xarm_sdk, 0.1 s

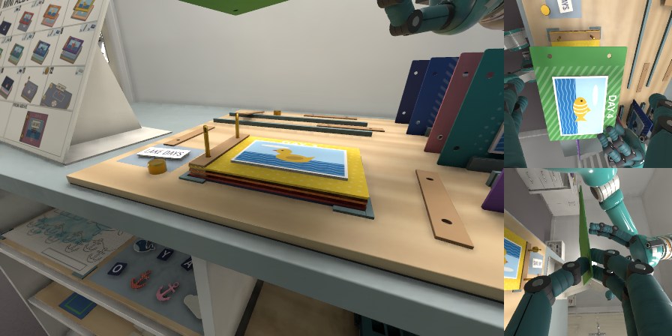R 444 -41 981, -54 84 0, 0 1 100, 0, tips 0 -6 145, 12 7 146, -12 7 146. L 420 80 1007, 12 -20 -97, 96 -21 16, 126, tips 0 82 141, 12 -81 143, -12 -81 143. Base. Head 13 25. Camera 180 21 898, 88 21 -42, 23 -97 0
right.set_servo_cartesian([444.3, -40.9, 980.5, 90.2, -0.2, -147.1])
right.set_gripper_position(0)
right.move_thumb(0.0, -5.8, 145.2)
right.move_index(11.5, 7.5, 145.9)
right.move_middle(-11.5, 6.7, 146.5)
left.set_servo_cartesian([420.3, 79.9, 1007.4, 170.5, 9.4, 76.4])
left.set_gripper_position(850)
left.move_thumb(0.0, 82.0, 141.4)
left.move_index(11.5, -80.9, 142.6)
left.move_middle(-11.5, -80.5, 142.7)
base.move(0.0, 0.0, 0.0)
head.move(13.3, 24.9)

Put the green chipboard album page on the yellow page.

right.set_servo_cartesian([444.1, -41.0, 980.8, 90.2, -0.2, -147.1])
right.move_thumb(0.0, 17.4, 132.1)
right.move_index(11.5, -13.5, 134.9)
right.move_middle(-11.5, -16.1, 133.6)
left.set_servo_cartesian([418.4, 78.6, 1001.4, 171.9, 9.0, 76.6])
left.move_thumb(0.0, 82.1, 141.3)
left.move_index(11.5, -81.2, 142.4)
left.move_middle(-11.5, -81.4, 142.2)
